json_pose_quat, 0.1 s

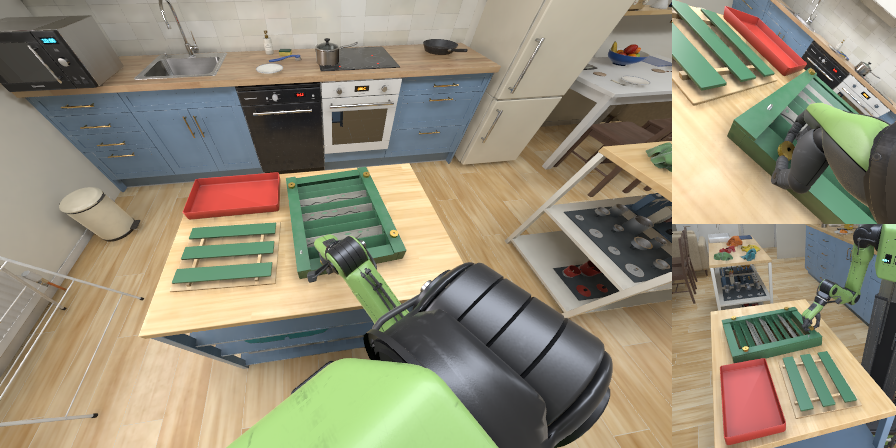R 400 -204 40, 0 0 -100, 98 -20 0, 11, tips 18 29 106, 18 65 108, 6 45 63, -10 43 56. Base. Head -35 52. Camera 112 -43 650, 51 -35 -79, -57 -82 0
{"arm": {"position": [0.400, -0.204, 0.040], "rotation": [0.001, -0.775, -0.632, -0.001], "gripper": 0.011, "thumb": [0.018, 0.029, 0.106], "index": [0.018, 0.065, 0.108], "middle": [0.006, 0.045, 0.063], "ring": [-0.010, 0.043, 0.056]}, "base": [0.000, 0.000, 0.000], "head": [-0.609, 0.906]}

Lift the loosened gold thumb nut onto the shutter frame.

{"arm": {"position": [0.400, -0.204, 0.041], "rotation": [0.000, -0.775, -0.632, -0.001], "gripper": 0.015, "thumb": [0.018, 0.025, 0.107], "index": [0.018, 0.068, 0.108], "ring": [-0.010, 0.041, 0.056]}, "head": [-0.608, 0.906]}
